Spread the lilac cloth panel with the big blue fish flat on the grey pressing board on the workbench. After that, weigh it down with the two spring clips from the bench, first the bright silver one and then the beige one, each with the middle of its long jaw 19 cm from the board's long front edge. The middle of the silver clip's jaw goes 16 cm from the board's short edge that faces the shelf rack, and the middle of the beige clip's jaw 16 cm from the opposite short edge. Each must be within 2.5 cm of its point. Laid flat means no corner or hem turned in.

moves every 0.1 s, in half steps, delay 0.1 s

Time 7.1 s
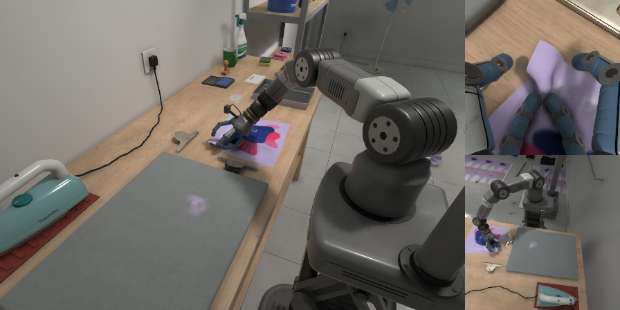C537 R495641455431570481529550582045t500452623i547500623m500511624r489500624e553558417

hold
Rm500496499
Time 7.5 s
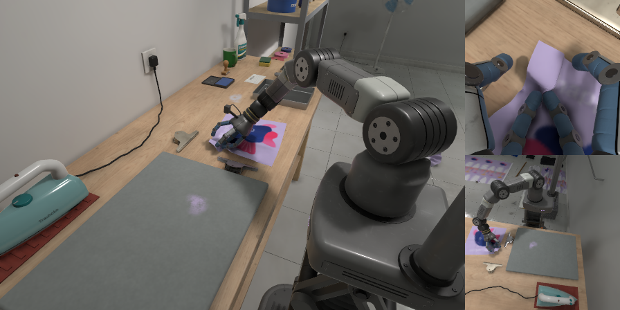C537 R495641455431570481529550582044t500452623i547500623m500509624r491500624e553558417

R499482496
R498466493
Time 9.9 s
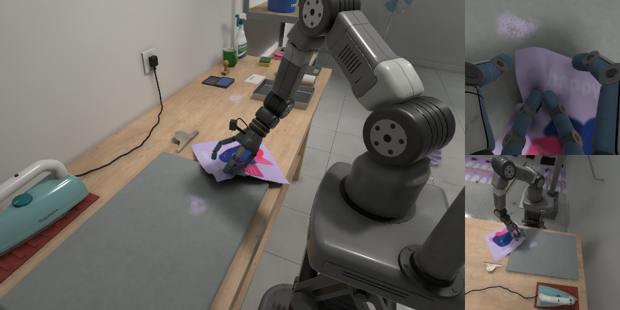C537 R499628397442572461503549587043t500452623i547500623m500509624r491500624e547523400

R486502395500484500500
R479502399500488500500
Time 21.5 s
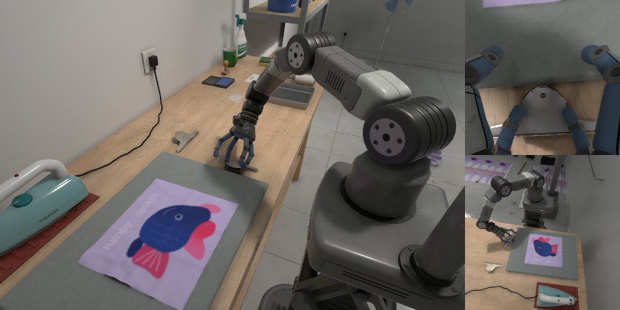C537 R504631422467571438461550577088t500442623i558500623m500543624r462500624e546547412

R507422504498500499500m500494500
R497408495
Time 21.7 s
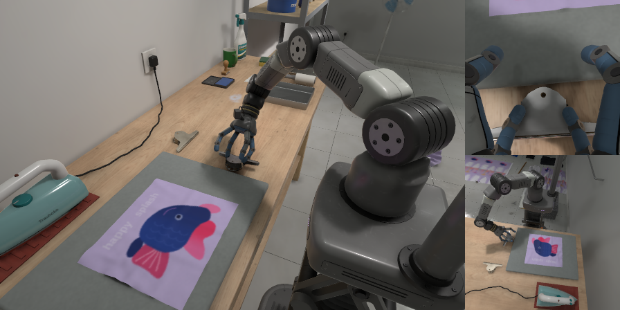C537 R504624423467571437461550577087t500442623i558500623m500543624r462500624e548541411

R470430461498500499500
R441464425
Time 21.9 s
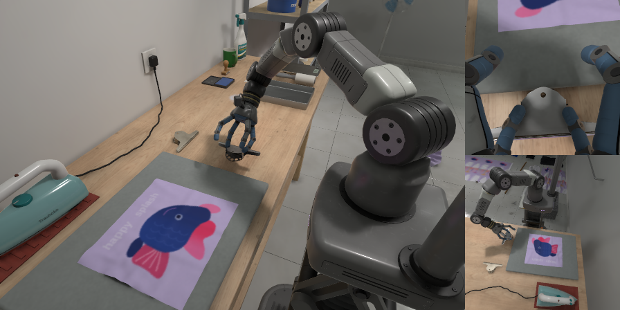C537 R502616419467570437461551577087t500442623i558500623m500543624r462500624e547535408

R428486407498498499500
R427494404500498500500
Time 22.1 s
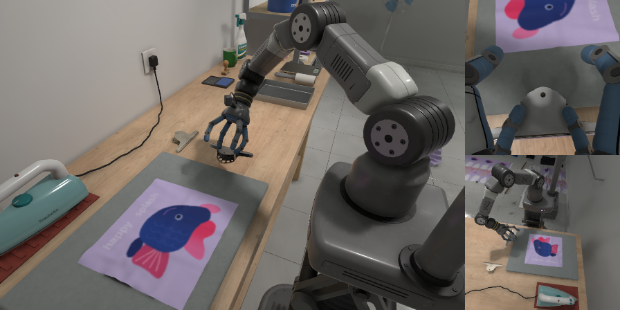C537 R491615406468570436461551576087t500442623i558500623m500543624r462500624e542531402

R428496407502498501500
R432498408502498501500
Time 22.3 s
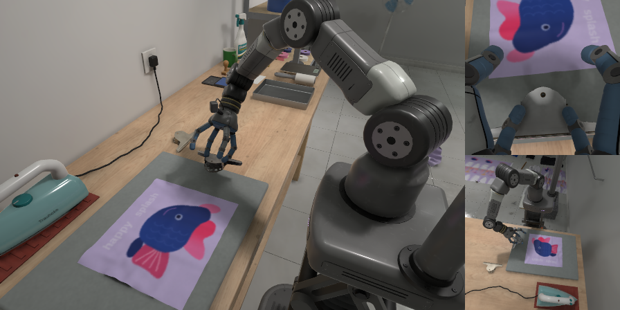C537 R485614398469571437460551576087t500442623i558500623m500543624r462500624e537528397

R435500413
R440504423499498502500
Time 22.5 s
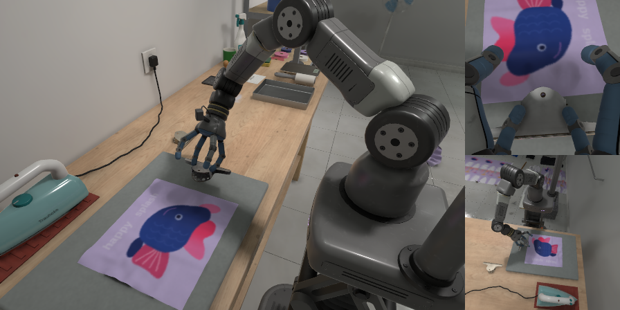C537 R476615386469571437460551576087t500442623i558500623m500543624r462500624e533528392

R456522440
R471540460
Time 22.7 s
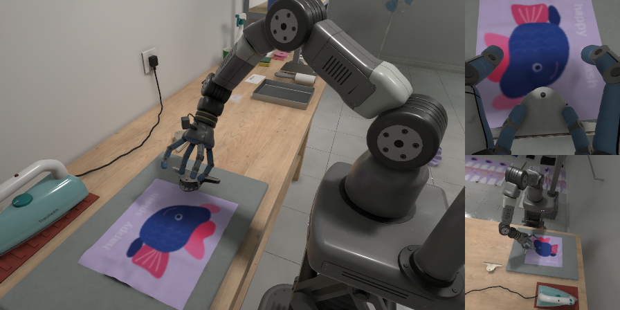C537 R471618380469571436459551576087t500442623i558500623m500543624r462500624e529529388

R482550476
R491548487
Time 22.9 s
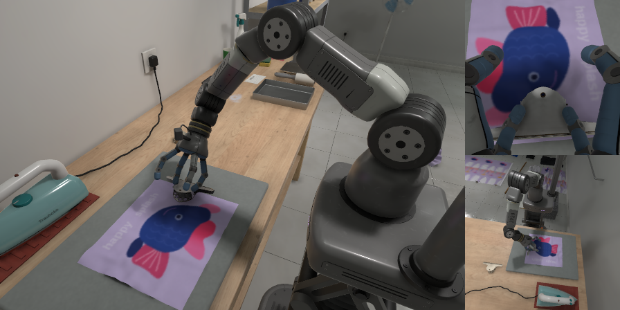C537 R469624378469571436459551576087t500442623i558500623m500543624r462500624e526533388

R497536495
R501522496
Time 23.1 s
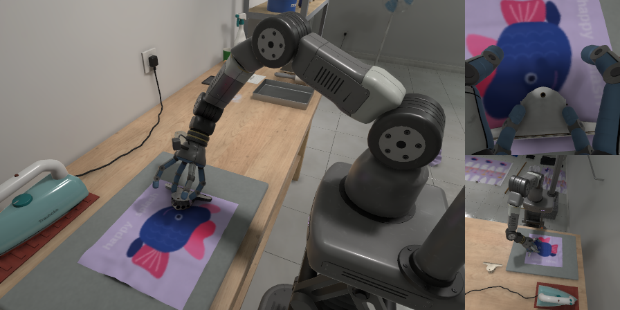C537 R469628377469570436459551576087t500442623i558500623m500543624r462500624e524537388

R503508499
R503504499502498501500m500496500r506500499
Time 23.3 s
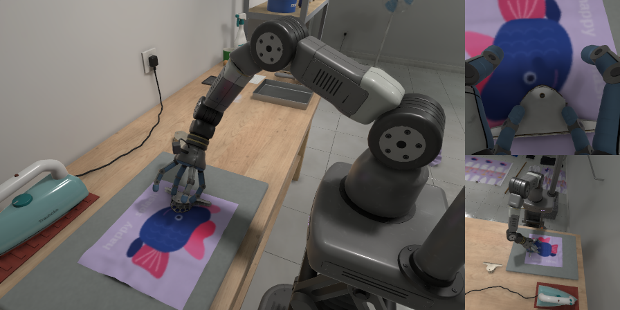C537 R469628377469570436459550576086t500442623i558500623m500542624r461500624e524537388

hold
hold
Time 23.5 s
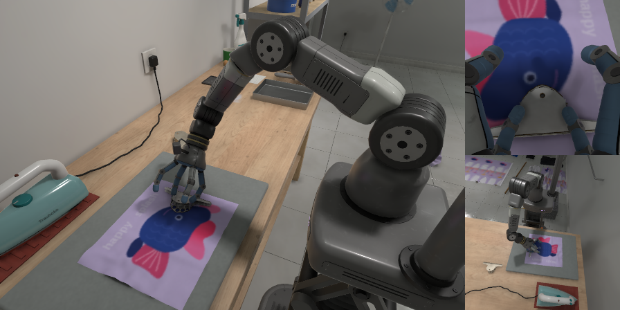C537 R469628377469571437458550576087t500442623i558500623m500542624r461500623e524537388

Rm500498500r503500500
Rm500499500r500500501
R503500499t500498500i502500500m500502500r498500500
R502494501t500495500i505500500m500505500r495500500
R500468506498500499500t500493500i508500500m500516500r484500500
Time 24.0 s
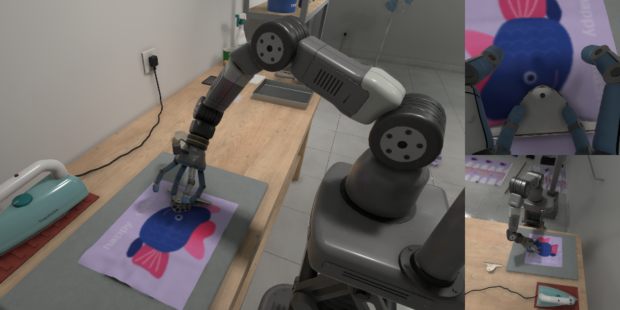C537 R469628377469571437458550576090t500440623i559500623m500543624r460500623e524537388

R499442516498504499500t500499500i504500500m500518499r477500499
R496430539500516500500t500503500i499500500m500512499r483500499
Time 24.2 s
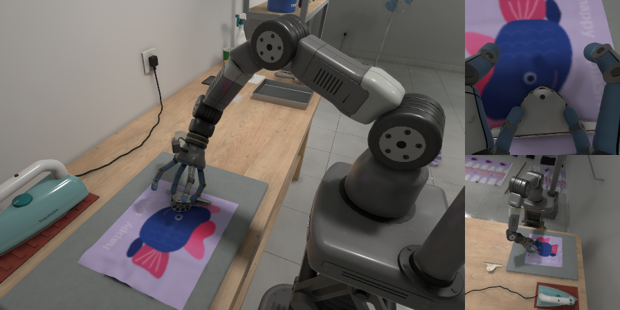C537 R468622379469571437459550576104t500437623i564500623m500554624r449500624e526533388

R494436561500528500500t500505500i494500500m500504499r493500499
R490460581500540500500
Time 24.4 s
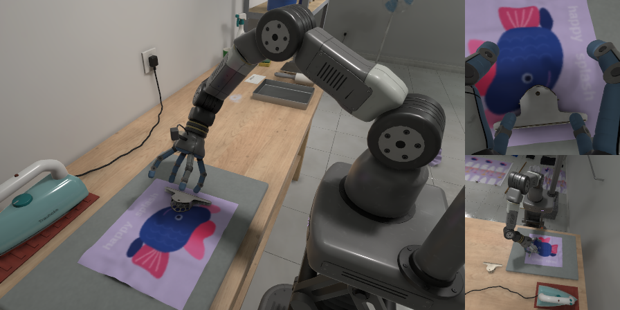C537 R467616383464571439465550579106t500439623i562500623m500558623r441500623e529529389

R488486593500550500500
R486498598500554500500
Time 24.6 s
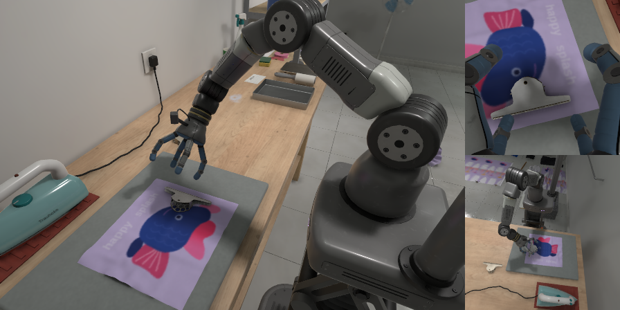C537 R466613393455571446479550584103t500441623i559500623m500558623r441500623e532528392

R486498600499554502500
R485498602500554500500
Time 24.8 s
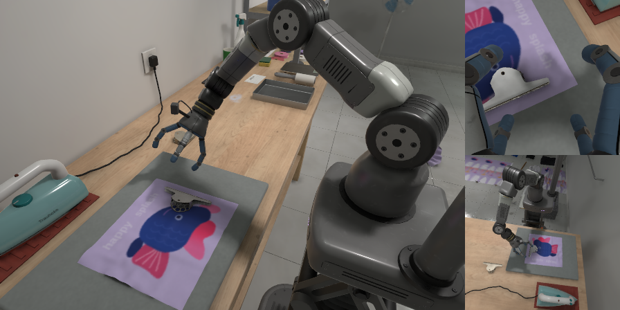C537 R463613407442570459501551586103t500442623i558500623m500558623r442500623e534529394

R486500600503554499500
R485498602503554499500
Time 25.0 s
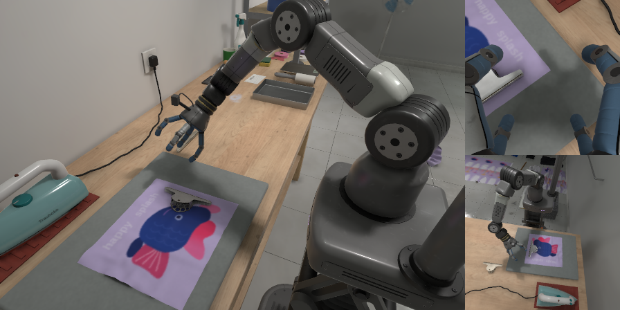C537 R461614419435571472519551584103t500442623i558500623m500558623r442500623e535531397

R483498602503552497500
R485498598503554497500
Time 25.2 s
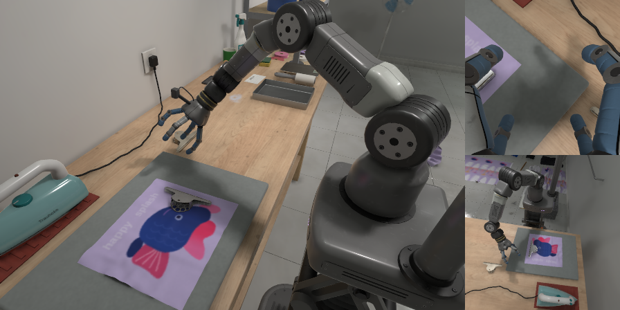C537 R459614431432572485536550579103t500442623i558500623m500558623r442500623e535533398

R485498598504554499500
R483498595503554503500
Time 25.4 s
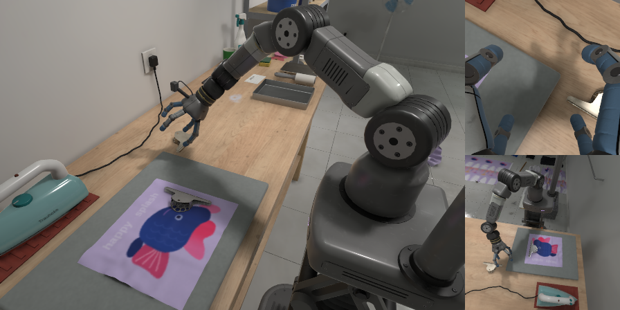C537 R457614442431572500551549570103t500442623i558500623m500558623r442500623e535535399

R484500593505552506500
R485508583504546508500
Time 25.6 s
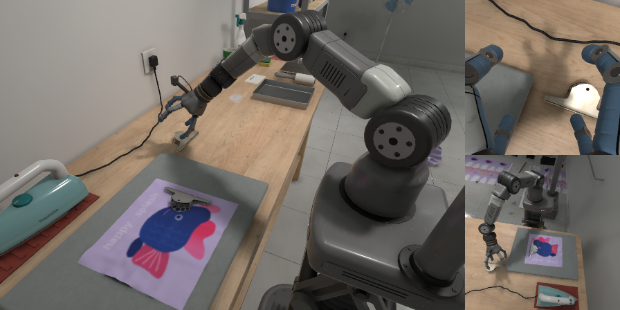C537 R455614453431571515564550559103t500442623i558500623m500558623r442500623e534539401

R487518569503536509500
R491536550502522507500
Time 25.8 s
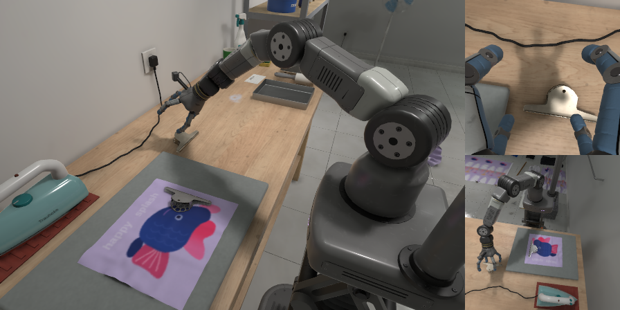C537 R454615459431569523569551552103t500442623i558500623m500558623r442500623e533545402

R496548528501510503500
R498544514
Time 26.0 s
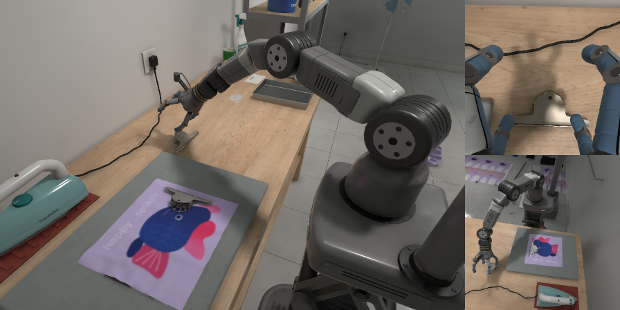C537 R453620464432568527571552547103t500442623i558500623m500558623r442500623e532552403

R500532506
R501516503
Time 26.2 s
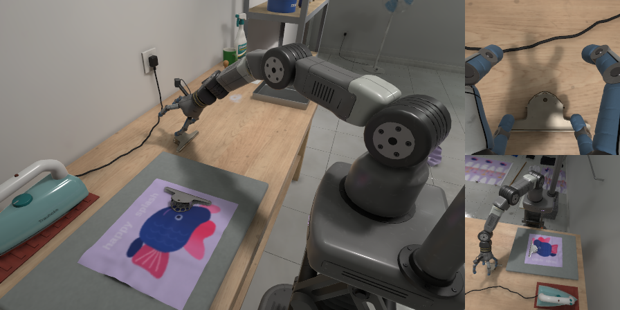C537 R453625466432568528571552547103t500442623i558500623m500558623r442500623e532556404

hold
hold
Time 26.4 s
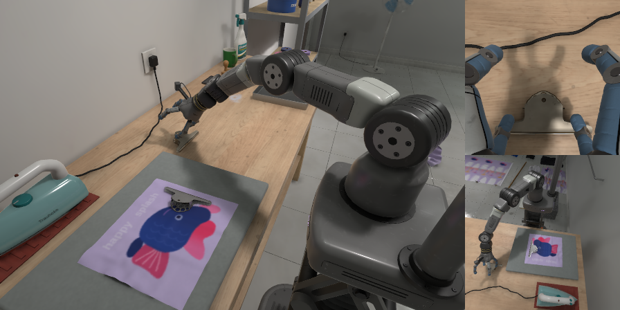C537 R453626466432568528571552547103t500442623i558500623m500558623r442500623e532557404

hold
R502514501501502503500
